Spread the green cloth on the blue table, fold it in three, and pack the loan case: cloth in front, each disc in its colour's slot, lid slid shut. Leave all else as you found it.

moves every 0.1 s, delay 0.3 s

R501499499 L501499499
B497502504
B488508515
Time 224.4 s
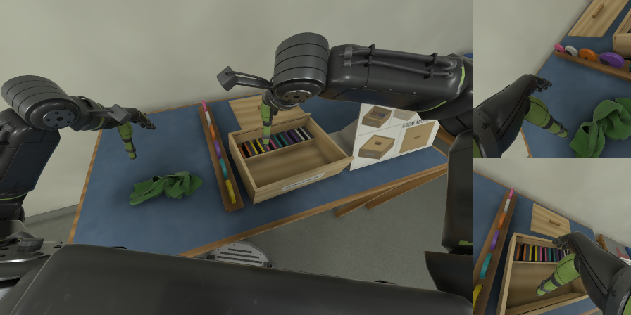C554 R521574332500600500512500599096t515488623i521606624m504606625r487607622l472604602e594535298 L430588332500600500488499401096t515512623i521394624m504394625r487393622l472396602e378582267

B477517531
B466524545
B457529555
B452532562
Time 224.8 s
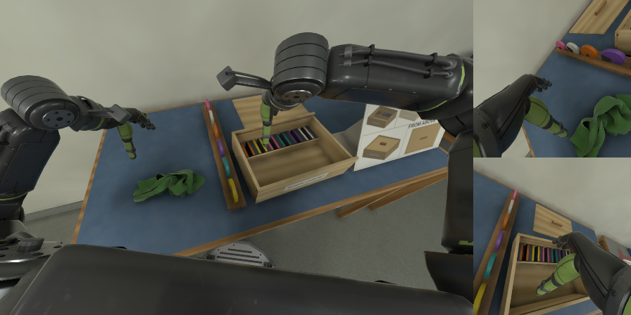C554 R520574331499600499511501599096t515488623i521606624m504606625r487607622l472604602e592534296 L429588331499600499488499401096t515512623i521394624m504394625r487393622l472396602e376581265

B450534565
B450533564
B454530559
B461526550
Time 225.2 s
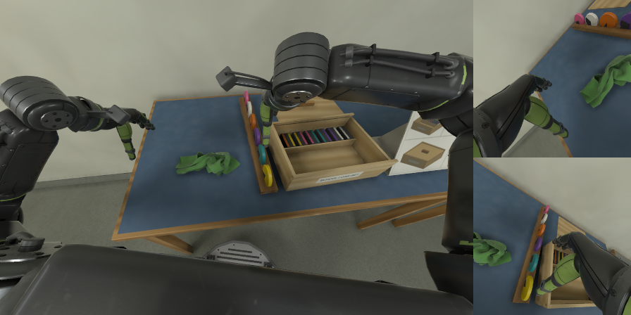C554 R521573331500600500511500599096t515488623i521606624m504606625r487607622l472604602e599534298 L430588331500600500488500401096t515512623i521394624m504394625r487393622l472396602e382582272

B471520538
B482513524
B493505510
hold
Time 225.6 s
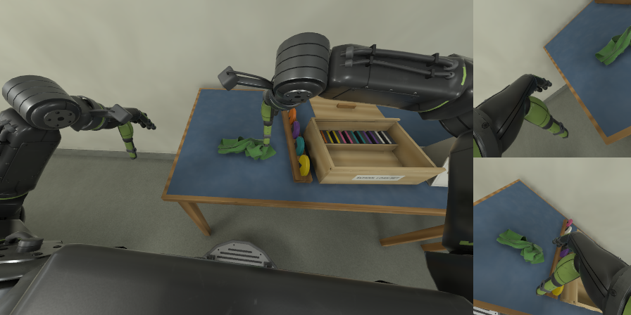C554 R522573332500600500512500599096t515488623i521606624m504606625r487607622l472604602e598535299 L431588332500600500488500401096t515512623i521394624m504394625r487393622l472396602e381582271

hold
hold
hold
hold
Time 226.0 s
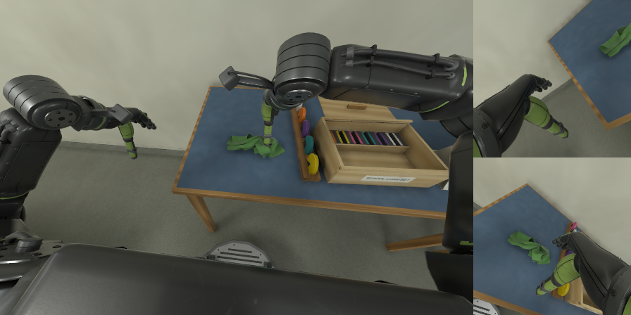C554 R521574332499600500512500599096t515488623i521606624m504606625r487607622l472604602e594535297 L430588332500600499488499401096t515512623i521394624m504394625r487393622l472396602e378582267

hold
hold
hold
hold
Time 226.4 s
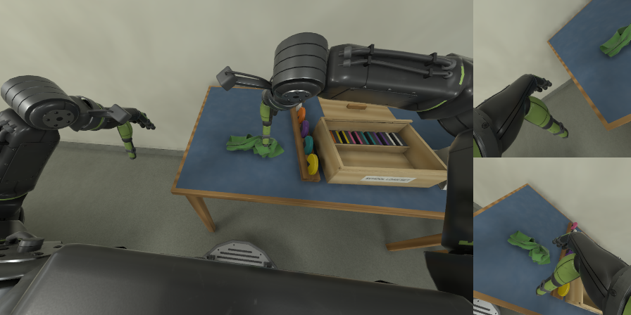C554 R521574332500600500511500599096t515488623i521606624m504606625r487607622l472604602e594535298 L430588332500600500488500401096t515512623i521394624m504394625r487393622l472396602e378582268

hold
L502499500500501500500
L507501503500503499500
L513503507499506497500
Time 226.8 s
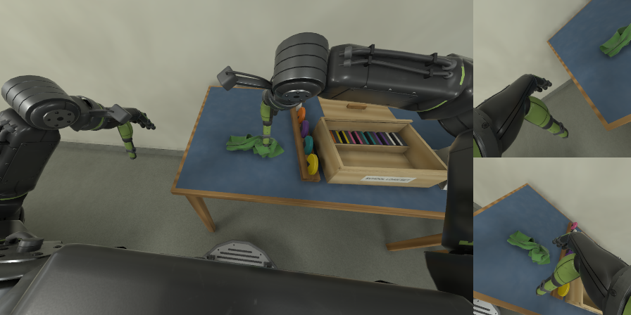C554 R521574332500600500512500599096t515488623i521606624m504606625r487607622l472604602e594535298 L430588332500600499488499401096t515512623i521394624m504394625r487393622l472396602e378582267

L519505512498508496500
L525506516499511495500e510506517
L531506518499514494500e512505520
L537506520499516494500e515504524
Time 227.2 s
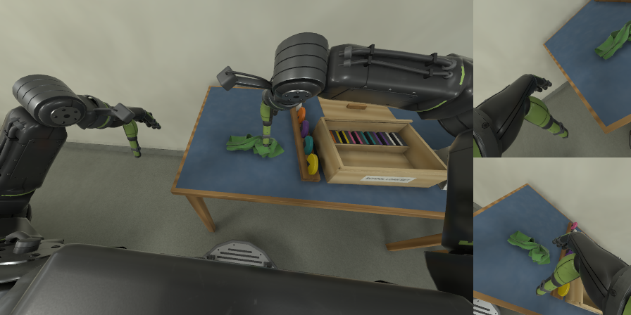C554 R521574332500600500512500599096t515488623i521606624m504606625r487607622l472604602e594535298 L437590336504600497478498402096t515512623i521394624m504394625r487393622l472396602e380583271

L543505521500517495500e517503527
L547505521502518496500e519500529
L549504521503519496500e521497530
L550503519503519497500e522493531
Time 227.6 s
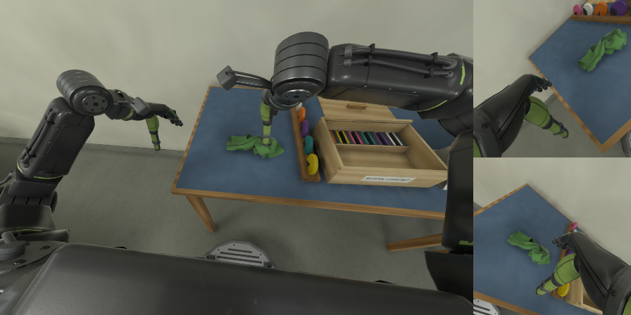C554 R521574332500600500512500599096t515488623i521606624m504606625r487607622l472604602e594535298 L451593344510599494458499409096t515512623i521394624m504394625r487393622l472396602e387585282

L549502517504518499500e523489531
L546502516505517501500e522486529
L541501514505515502500e521485526
L535501511505513502500e518485521
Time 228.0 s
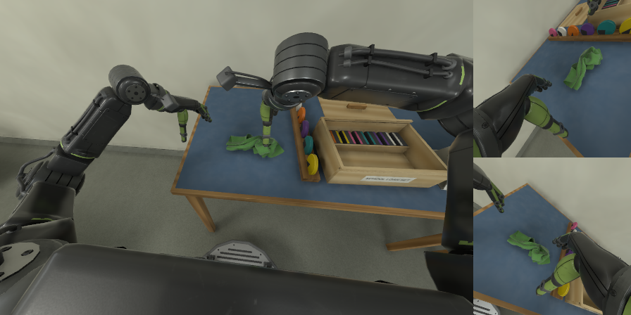C554 R521574332500600500512500599096t515488623i521606624m504606625r487607622l472604602e594535298 L474595353511599495432504427096t515512623i521394624m504394625r487393622l472396602e397582295

L529501509505511502500e515485517
L522500508504508502500e513487514
L515500506503505502500e510491510
L509499503503503501500e506496505
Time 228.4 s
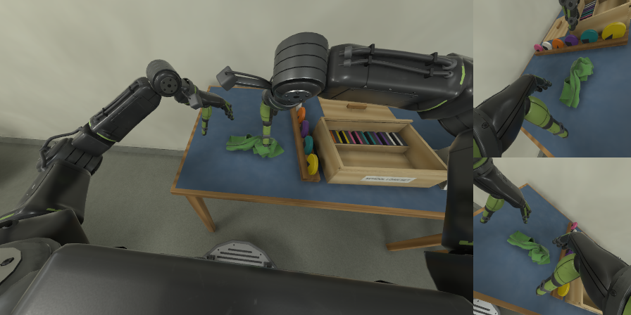C554 R521574331500600500512500599096t515488623i521606624m504606625r487607622l472604602e594535298 L487596358506600500420505440096t515512623i521394624m504394625r487393622l472396602e405575305

Le502498502
hold
L500499499500500500500
L500499499
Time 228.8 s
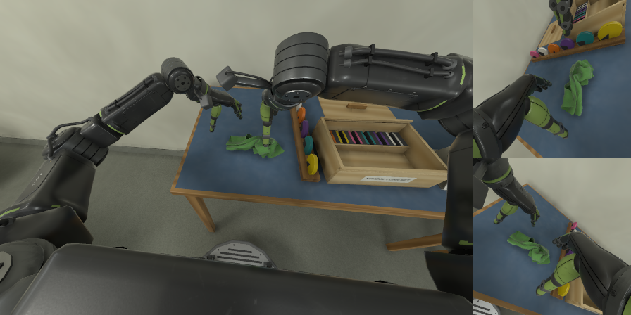C554 R521574331500600500512500599096t515488623i521606624m504606625r487607622l472604602e594534298 L491596360504600503417505445096t515512623i521394624m504394625r487393622l472396602e407572308

hold
hold
hold
L500498498
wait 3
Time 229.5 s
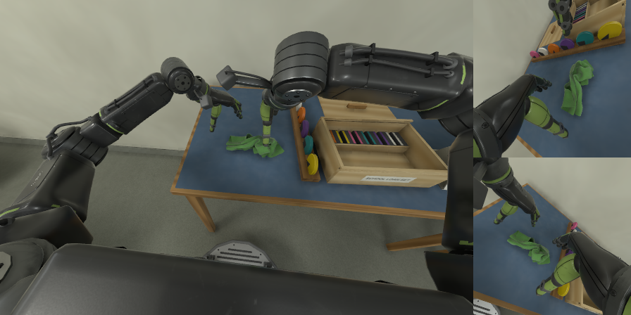C554 R521573331500600500512500599096t515488623i521606624m504606625r487607622l472604602e594534298 L491596360504600503417505445096t515512623i521394624m504394625r487393622l472396602e407572308

R504502502500496500500t500505501i500495501m500495500r500495500l500497502
R509507506501491500500t500510501i500490501m500489500r500489500l500492504
R516513512501485501500t500508501i500493501m500488500r500488500l500491504
R521518517501480501500t500511500i500490500m500488500r500488500l501492504
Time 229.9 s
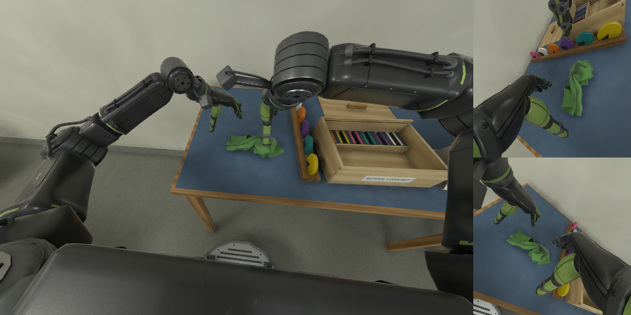C554 R522574333500600500507500600096t515491624i521602625m504603625r488603622l472603603e595535297 L491596360504600503417505445096t515512623i521394624m504394625r487393622l472396602e407572308

R524521520501476501500t500504501i500498500m500499500r500495500
R525522521501474501500t500516501i500492501m500498500r500496500l500496502
R526522521502474501500t500508500i500493500m500490500r500491500l500491502
R526522522502475501500t500507499i500490500m500488500r500488500l500487501e520516481
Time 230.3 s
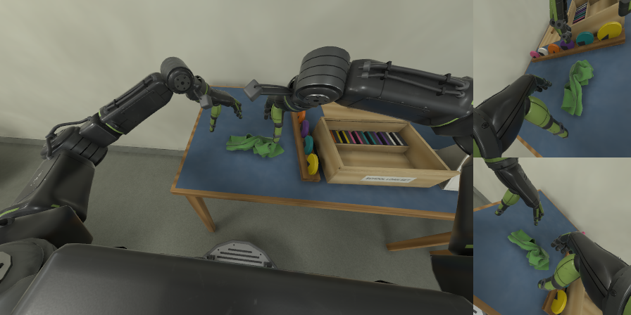C554 R531583340499600501476499597076t515502625i521593626m504593625r488591622l473593608e607544290 L491596360504600503417505445096t515512623i521394624m504394625r487393622l472396602e407572308

R525521521502475501500t500506499i500492499m500488500r500489500l500492500
R522520519502477501500t500502500i500491500m500495500r500495500l500497500
R517515514502483501500t500503500i500496500m500496500r500498500l500498500
R511509509501489500500t500503500i500497500r500499500l500498500
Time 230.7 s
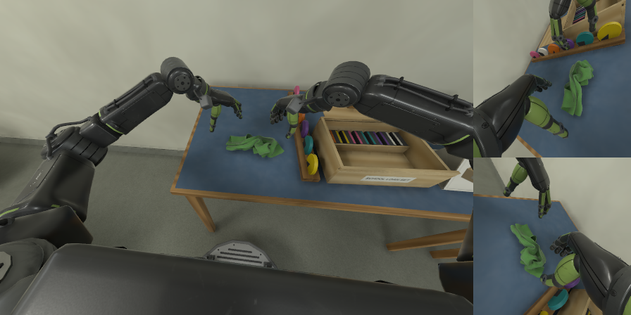C554 R542593350497600503442496581053t515513624i521582626m504580625r488579622l472581609e615551282 L491596360504600503417505445096t515512623i521394624m504394625r487393622l472396602e407572308

R506503504501494500500i500498500
Rt501513498i500492499m500496499
R500499499t500504500i500497500m500498500
Rt500499500i500502500m500501500
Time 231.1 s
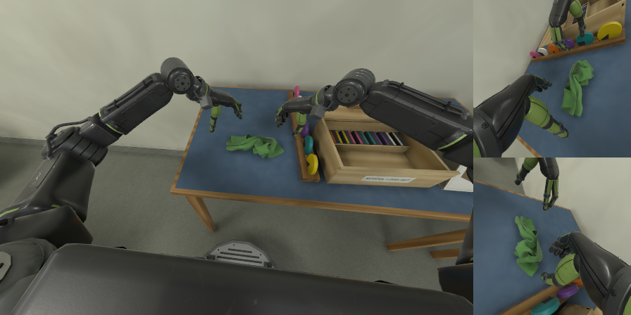C554 R546596354496600504431494572046t515516624i521577626m504577625r488577622l472579609e616555280 L491596360504600503417505445096t515512623i521394624m504394625r487393622l472396602e407572308

Ri500504500m500502500
Rm500501500
R499498498
Rt500499500
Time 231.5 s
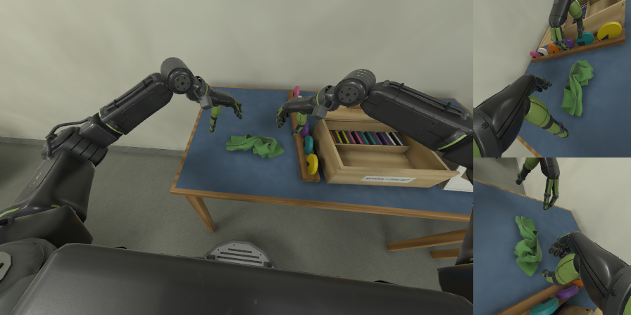C554 R546596354496600504431494572044t515518624i521576625m504577625r488577622l472579609e617555280 L491596360504600503417505445096t515512623i521394624m504394625r487393622l472396602e407572308

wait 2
R500500499500502500500t500501500r500499500l500499500 L501500500500498500500t500496501i500502501m500501500r500504500l500502501
R499501499500504500500 L501501500500496500500t500486503i500507502m500504500r500506500l500504502
R499503499500507499500t500505500i500498500m500499500r500499500l500499500 L502503501499494500500t500497501i500504501m500505500l500503502
R499505499499510499500t500501500i500500501m500500501r500499500l500499500 L502504503499492501500t500495500i500506500m500505500r500505500l500505503
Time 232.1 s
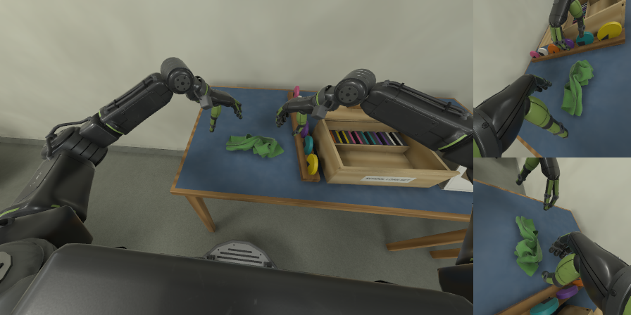C554 R546596354496600504431494572045t515517624i521577625m504577625r488577622l472579609e617555280 L491596360504600503417505444096t515512623i521394624m504394625r487393622l472396602e407572308

R499506500499512500500t500506499i500497500m500498500r500499500l500499500 L503505503499490501500t500499499m500505500r500505500
R499506500500512500500t500499500i500499500m500499500r500498500l500498500 L503505504499489501500i500504500m500505500r500505500l500503501
R498506500500512500500t500499500m500498499 L503506504499489501500t500497500i500505500m500505500r500505500l500503501
R498506500500513500500t500498501i500499500 L502506503499489501500t500496500i500505500m500505500r500505500
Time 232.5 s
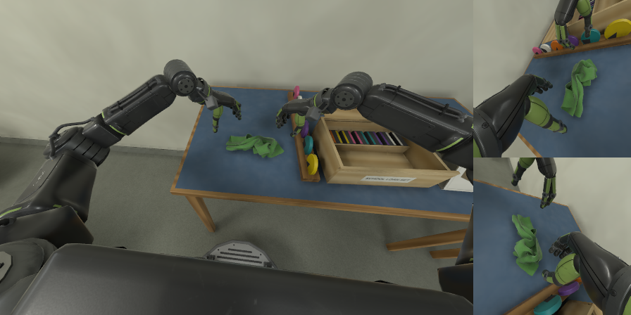C554 R546598354497600503441496580042t515520624i521576626m504577626r488576622l472578609e616555281 L492598361503600502423504436088t515504625i521402626m504399625r488401622l472401605e409573309

R498506500500513499500t500504500i500497500 L503506503499489500500t500495500i500504500m500505500r500505500l500505502
R499506500500512499500t500499500i500499500m500501500r500499500l500499500e496498505 L503505504499489500500t500496500i500505500m500505500r500505500l501507503
R499506499500512500500t500506499i500497499m500498500e495500505 L503506504499489501500t500496500i500505500m500505500r500505500
R499505500500513500500t500499500i500499500m500501500r500498500l500498500e495504505 L503506504499489501500t500496500i500505500m500505500r500505500l500507501
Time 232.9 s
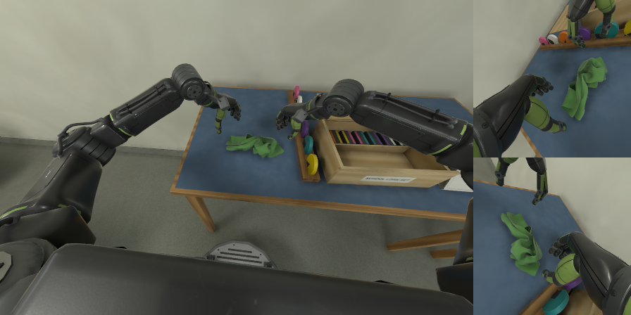C554 R545601354498600503457496590040t515520624i521574625m504575625r488575622l472576609e615557282 L493601363502600501435502424077t515499625i521408625m504406625r488407622l472405607e412574310

R499506500500513500500t500505499i500497499m500499500e494504506 L503506503499489501500t500496500i500505500m500505500r500505500
R499507499499512499500t500499500i500500501m500498500 L502506503499489501500t500491500i500505500m500510500r500505500l500503500
R499506499499512499500t500504500i500499500m500499500 L503505504499489501500t500496500i500505500m500505500r500505500l500504500
R499506500500513499500t500499501i500500501m500497501r500499500l500499500 L503506504499489501500t500492500i500505500m500505500r500505500l500505500
